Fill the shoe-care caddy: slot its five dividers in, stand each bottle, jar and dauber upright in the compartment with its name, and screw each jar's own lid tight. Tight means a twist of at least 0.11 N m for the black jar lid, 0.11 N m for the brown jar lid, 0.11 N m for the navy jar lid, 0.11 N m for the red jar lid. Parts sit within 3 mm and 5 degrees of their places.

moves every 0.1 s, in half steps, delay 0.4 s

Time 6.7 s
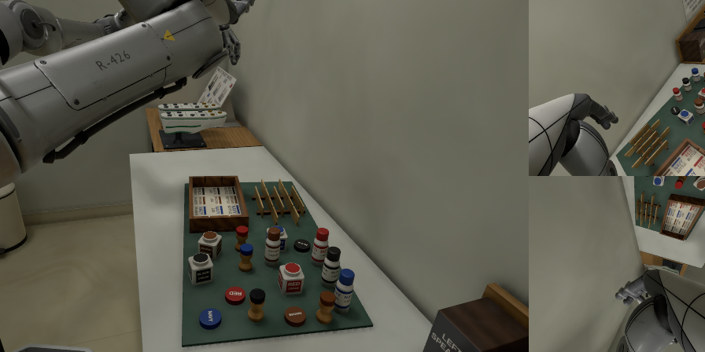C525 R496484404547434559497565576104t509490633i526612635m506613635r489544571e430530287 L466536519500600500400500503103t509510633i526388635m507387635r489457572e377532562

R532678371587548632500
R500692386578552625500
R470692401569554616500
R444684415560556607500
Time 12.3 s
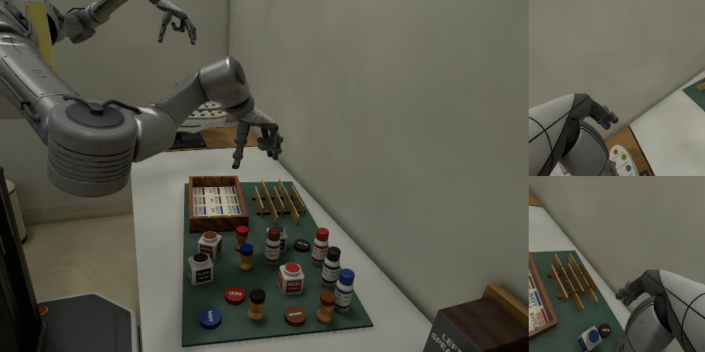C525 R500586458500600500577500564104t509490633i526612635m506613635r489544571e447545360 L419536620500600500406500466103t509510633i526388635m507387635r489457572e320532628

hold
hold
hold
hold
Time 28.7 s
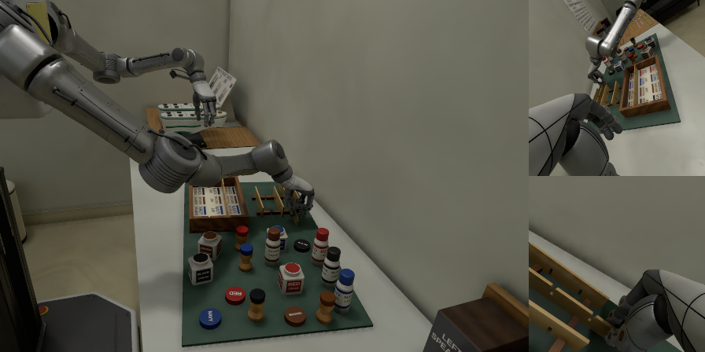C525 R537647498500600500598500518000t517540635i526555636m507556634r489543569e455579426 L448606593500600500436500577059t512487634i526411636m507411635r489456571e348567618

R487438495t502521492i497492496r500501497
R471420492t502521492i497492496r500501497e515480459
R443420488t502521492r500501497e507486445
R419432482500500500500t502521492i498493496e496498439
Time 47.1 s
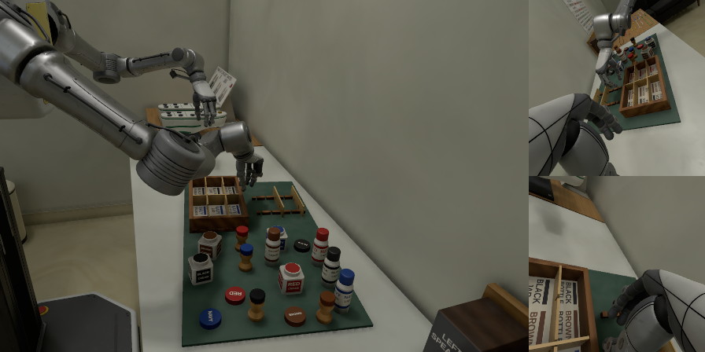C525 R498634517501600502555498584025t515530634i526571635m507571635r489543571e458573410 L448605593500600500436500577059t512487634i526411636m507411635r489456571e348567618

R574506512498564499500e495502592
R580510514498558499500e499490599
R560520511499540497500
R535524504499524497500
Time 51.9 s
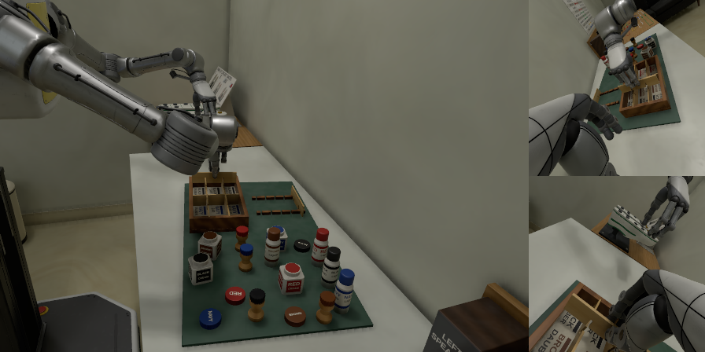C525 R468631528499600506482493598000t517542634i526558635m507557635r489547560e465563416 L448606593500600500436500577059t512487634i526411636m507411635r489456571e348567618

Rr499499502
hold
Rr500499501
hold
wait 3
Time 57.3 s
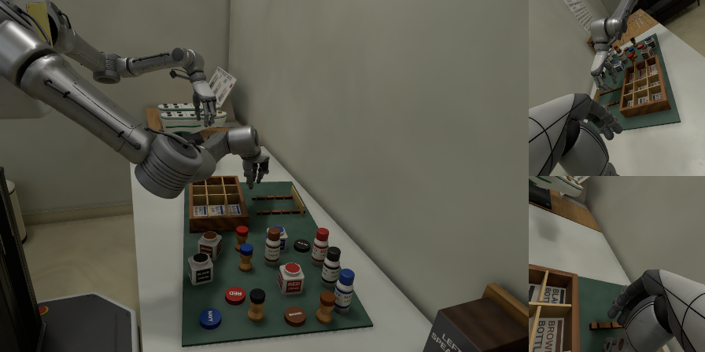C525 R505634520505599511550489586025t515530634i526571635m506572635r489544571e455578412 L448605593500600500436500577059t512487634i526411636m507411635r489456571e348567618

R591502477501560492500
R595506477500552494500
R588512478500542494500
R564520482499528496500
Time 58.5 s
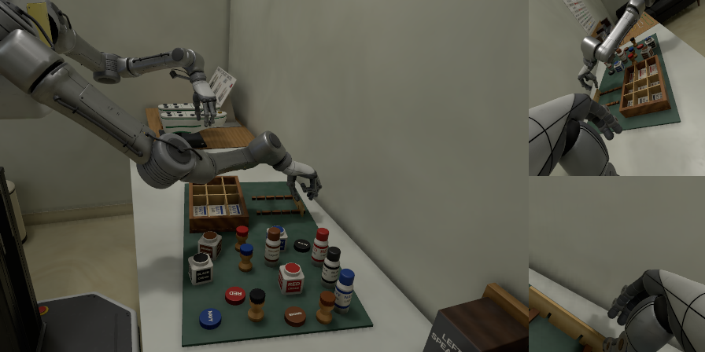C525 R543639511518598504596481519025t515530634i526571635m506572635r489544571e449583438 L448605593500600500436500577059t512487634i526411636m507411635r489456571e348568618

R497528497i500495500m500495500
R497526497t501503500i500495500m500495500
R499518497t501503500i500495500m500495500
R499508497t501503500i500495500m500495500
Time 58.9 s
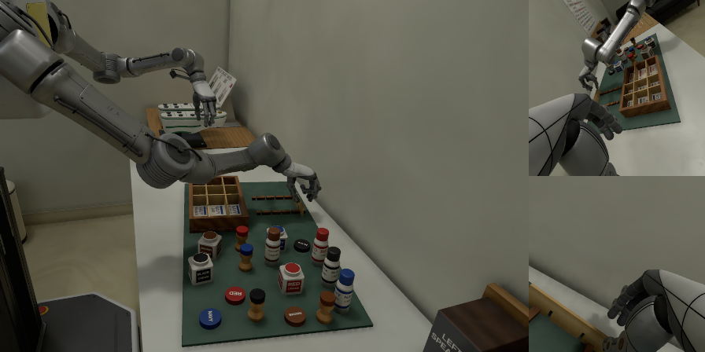C525 R543641511519598504596481519022t515532634i526570635m506569635r489544571e449584439 L448606593500600500436500577059t512487634i526411636m507411635r489456571e348568618

R499502497t501503500i500495500m500495500
Rt501503500i500495500m500495500
Rt501503501i500494500m500495500
Rt501504501
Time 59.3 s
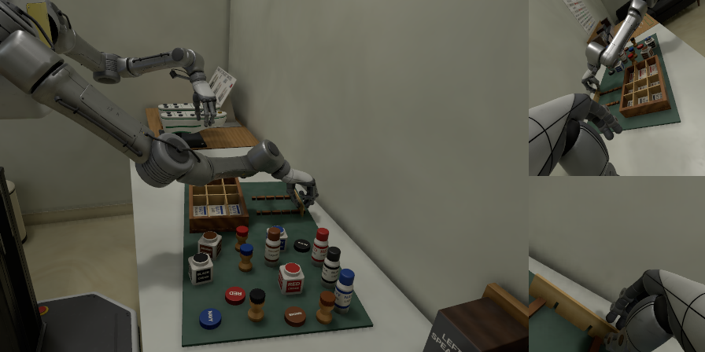C525 R543646511519598503596481518009t516537634i526562635m506562635r489544571e448584442 L448605593500600500436500577059t512487634i526411636m507411635r489456571e348568618

Rt500503499i499498499m500499499
Rt501508496i498498498m500497497r500500498
R499496497t501512495i498496498m500495497r500500497
R496482499t501511496i499496498r500500497
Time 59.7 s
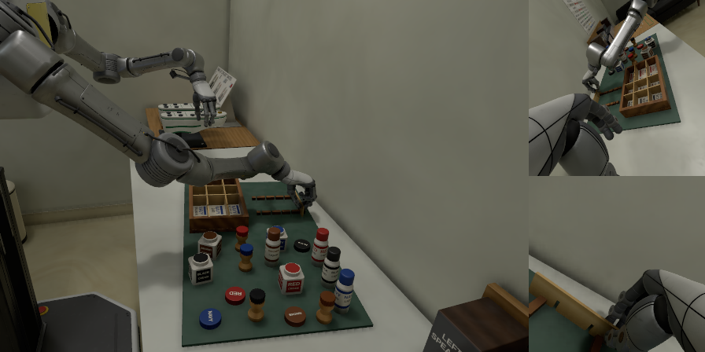C525 R543646511519598504596481518002t517539635i527557636m507557636r489544571e447584442 L448605593500600500436500577059t512487634i526411636m507411635r489456571e348568618

R497462497t501511497i499494498r500500497
R489438494500492500500t501510497r500500497e517490466
R479422493500484500500t501510497i499495498r500500497e520488443
R456420486499468502500t501511496r500501497
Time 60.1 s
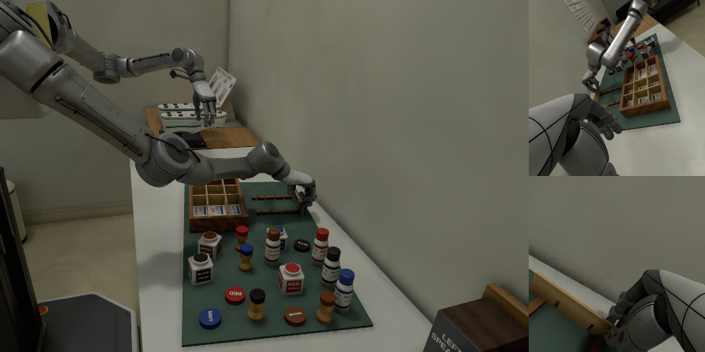C525 R543646511519598503596481518000t517541634i525557635m507557635r489544569e448584442 L448606593500600500436500577059t512487634i526411636m507411635r489456571e348568618

R436430482498452506500t501511496r500501497
R427448478498440506500t501511496r500501497
R429466479498436506500t501510497r500501497
R432482482497434508500t501510497
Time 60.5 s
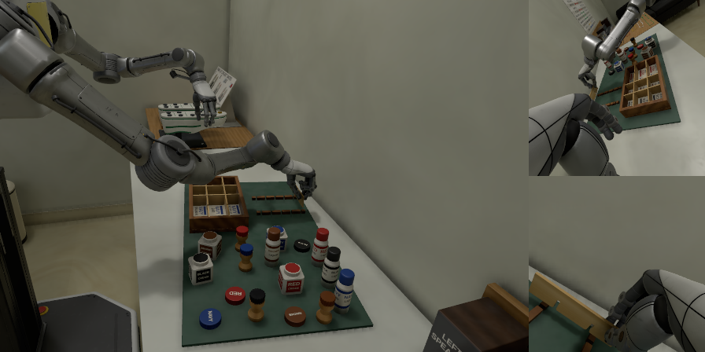C525 R540633510519598505595481526000t517540634i526556635m507556635r489544565e450584429 L448606593500600500436500577059t512487634i526411636m507411635r489456571e348567618

R438490484497434508500t501510497r500501499
R442492484495434507500t501511497r500501499e539428439
R442494484495436507500t501511497e541420451
R440494483496436505500t501511497
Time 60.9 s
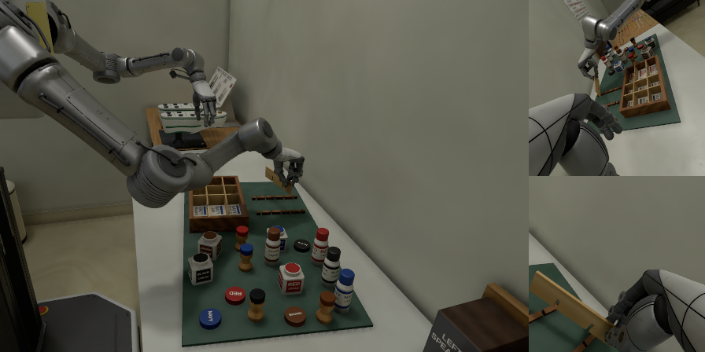C525 R526624507514599509577484562000t517541634i526556635m507556635r489545561e453579409 L448605592500600500436500577059t512487634i526411636m507411635r489456571e348567618

R435496481496436505500t501511496
R426498480496434505500t501511496
R416502479496436505500t501510496
R412510479495444502500t501510496
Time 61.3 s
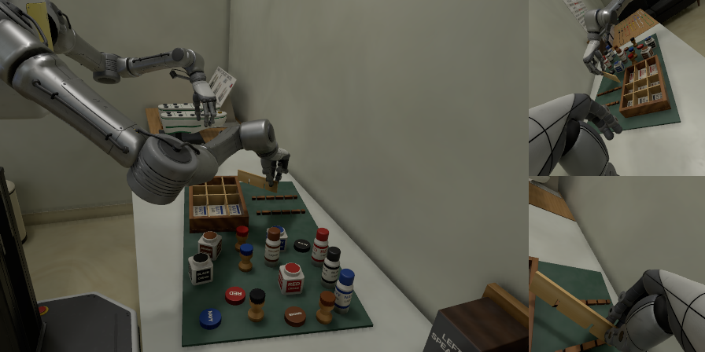C525 R515624504507599509546488588000t517541634i526556635m507557635r489546560e458569400 L448606593500600500436500577059t512487634i526411636m507411635r489456571e348568618

R416520481495456502500t501510497
R443530486497472503500t501511497
R473534492t501511497
R492524497t501511497
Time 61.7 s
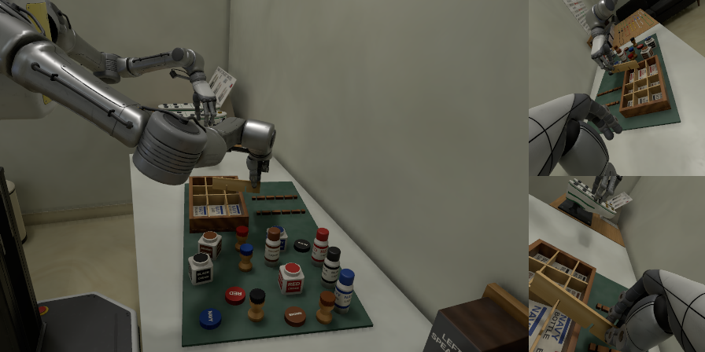C525 R500624501502600508503492600000t517541634i526557635m507557635r489546560e463556394 L448605593500600500436500577059t512487634i526411636m507411635r489456571e348568618

Rt501511496
Rt501511496
Rt501511496
Ri499496499r499499502
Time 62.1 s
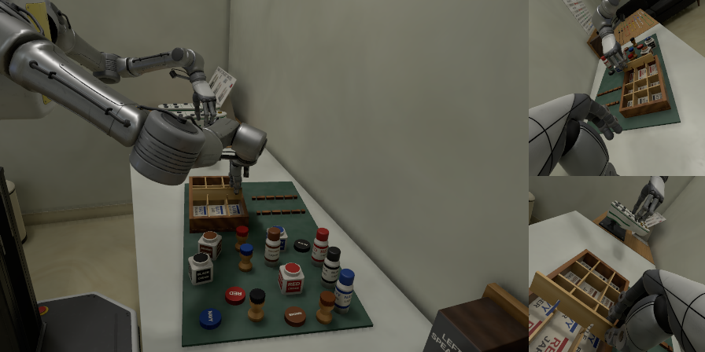C525 R488630498500600506482494598000t517541634i526557635m507556635r489546560e462557393 L448605592500600500436500577059t512487634i526411636m507411635r489456571e348568618

hold
Rr499499502
Rt502510497i498495498r500499502
hold
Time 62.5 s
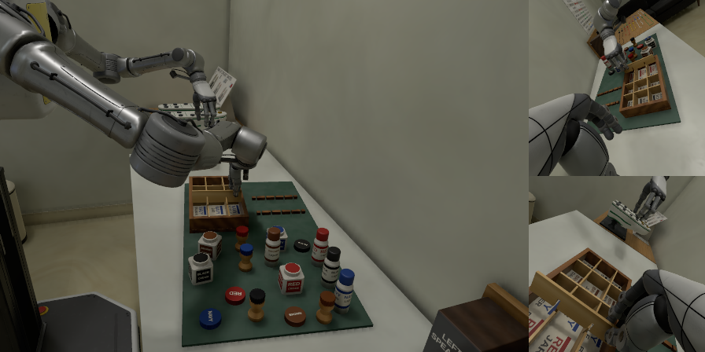C525 R488631498499600506482494598000t517541634i526557635m507556635r489546560e462558393 L448605592500600500436500577059t512487634i526411636m507411635r489456571e348568618

hold
Rr500499501
hold
hold
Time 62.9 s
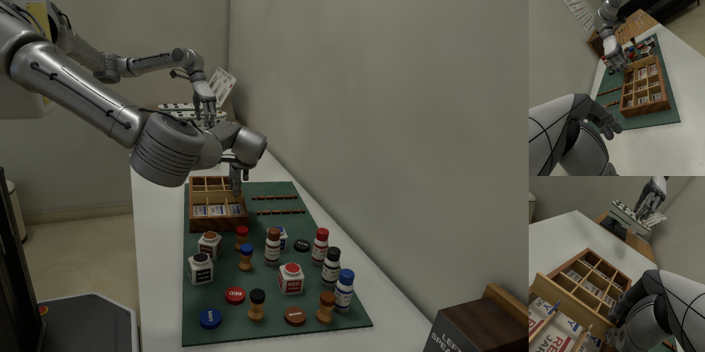C525 R488631498499600506482494598000t517541634i526557636m507556635r488545563e462558393 L448606593500600500436500577059t512487634i526411636m507411635r489456571e348568618

hold
R499506502507496505500
R501514503512492508500
hold
R502502501
R500502500499500502500
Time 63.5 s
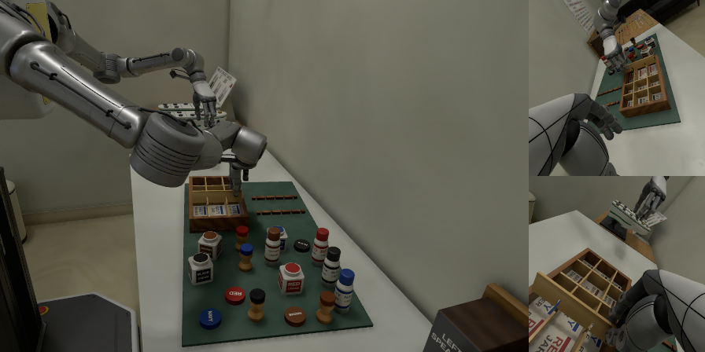C525 R488631498499600506482494598000t517541634i525557635m507556635r488544564e462558393 L448605593500600500436500577059t512487634i526411636m507411635r489456571e348568618

R500506500501500504500
R500506500
R501504498
R501504498
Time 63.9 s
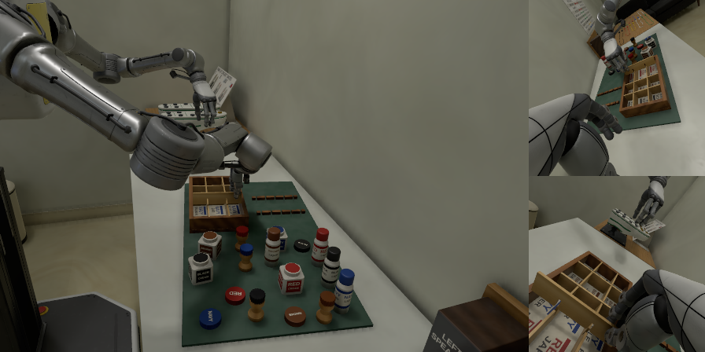C525 R488633499495599511479488597000t517541634i525557635m507556635r488544564e462560395 L448605592500600500436500577059t512487634i526411636m507411635r489456571e348568618

R501506498499500497500
R498510499499500496500
R494514498501500496500
R494520498501500496500
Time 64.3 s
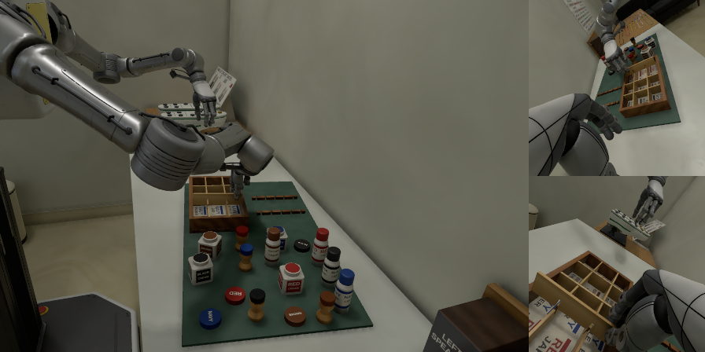C525 R489635499493599511479488597000t517541634i525557635m507556635r488544564e462561396 L448606593500600500436500577059t512487634i526411636m507411635r489456571e348568618

R495524496501500496500
R496524499
R497522497501500498500
R496518499
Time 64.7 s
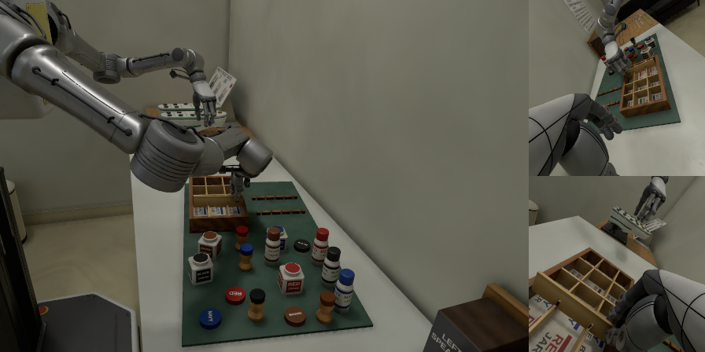C525 R489637499495599511479488597000t517541634i525557635m507556635r488544564e461562396 L448605593500600500436500577059t512487634i526411636m507411635r489456571e348568618

R497514497
R497510497
hold
hold
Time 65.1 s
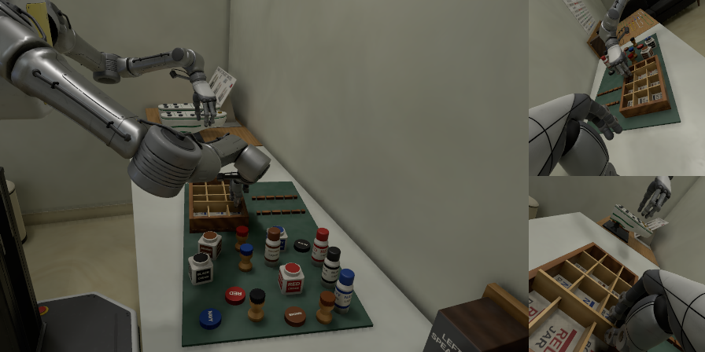C525 R488642499496599512478488597000t517541634i525557635m507556635r488544564e460565397 L448606593500600500436500577059t512487634i526411636m507411635r489456571e348568618

R497498497500500494500
R494494498500502487500
R494502498
R495512496501500496500e501502504
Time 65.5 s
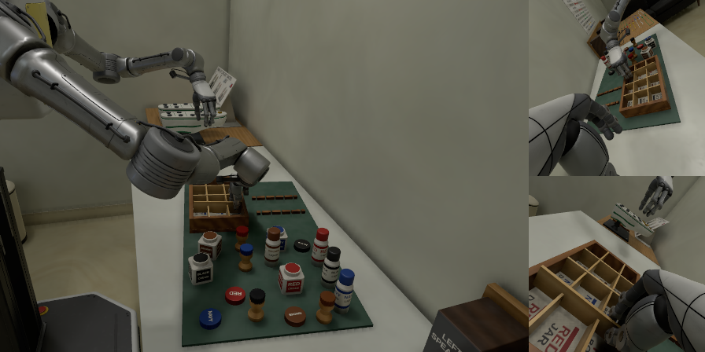C525 R488643499497599512478488597000t517541634i525557635m507556635r488544564e459566397 L448605593500600500436500577059t512487634i526411636m507411635r489456571e348568618

R497516497
R498512499
R498506499
hold
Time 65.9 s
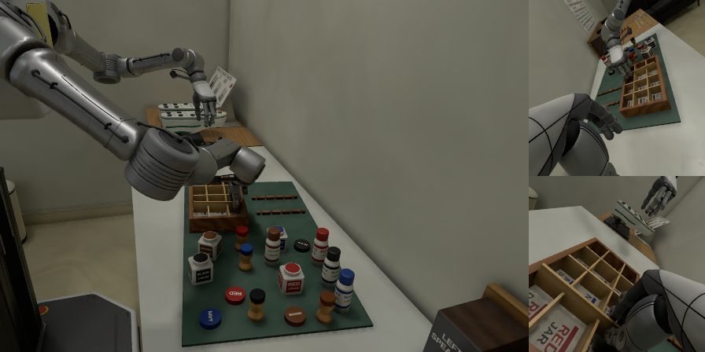C525 R488644499502599512479489597000t517541634i525557635m507557635r488544564e459566395 L448605592500600500436500577059t512487634i526411636m507411635r489456571e348568618

hold
hold
R497504497t501505499i499498499m500498499
Rt500499500i500499500m500499500
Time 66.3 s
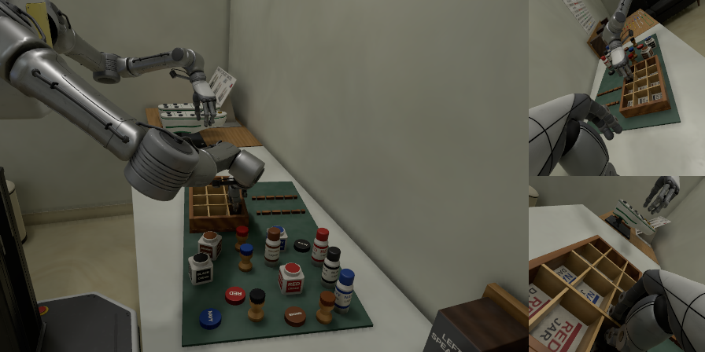C525 R488646499502599512478489597000t517541634i525557635m507556635r488544564e459566396 L448605592500600500436500577059t512487634i526411636m507411635r489456571e348568618

R498504499i500501500m500501500
hold
Rt500500499i500501500m500501500
Rt500499500i500502500m500502500
R499496497t499495500i500505500m500505500
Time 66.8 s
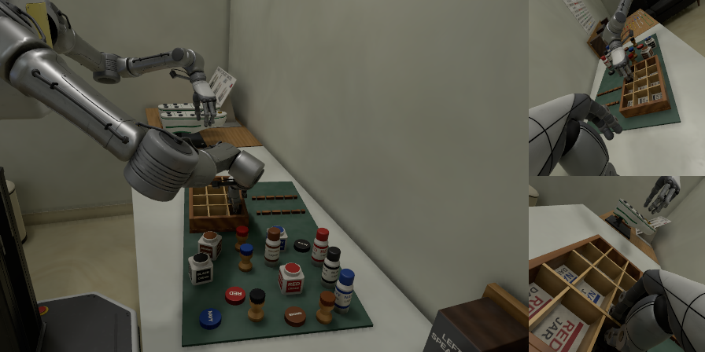C525 R488646499502599512478489597001t517540634i525557636m507557635r488544564e459566396 L448606593500600500436500577059t512487634i526411636m507411635r489456571e348568618

R499490497t499492500i500510500m500510500r501500503
R499474497t498490500i500512500m500512500r501500505
R502458494500504500500t498489500i500512500m500513500r501500505
R517446476498518499500t498489500i500511500m500512500r500500504
